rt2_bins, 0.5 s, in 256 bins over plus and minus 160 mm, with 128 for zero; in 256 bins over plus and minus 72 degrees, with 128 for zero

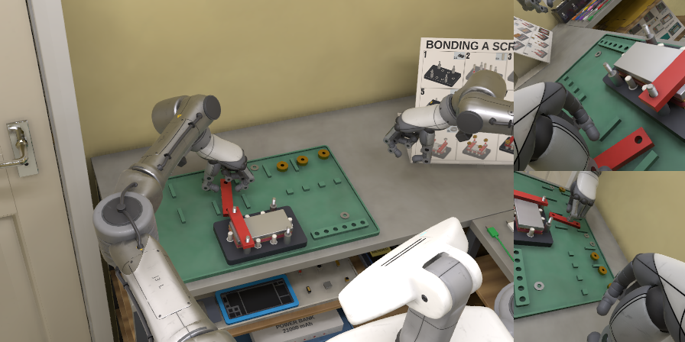R 612 -326 997, 0 0 -100, 71 71 0, 11, tips 16 31 122, 18 70 124, 7 47 80, -11 43 71. L 733 39 883, -1 -1 -100, 23 97 -1, 19, tips 16 -26 122, 17 -76 124, 7 -47 80, -11 -43 71. Base. Camera -352 407 2049, 67 -27 -69, -33 -94 5

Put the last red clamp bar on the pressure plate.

0 128 128 128 128 128 128 228 128 128 128 128 128 128 128 128 128 128 128 128 128 128 108 128 127 127 229 129 123 128 129 133 128 128 128 128 128 128 128 128 128 128
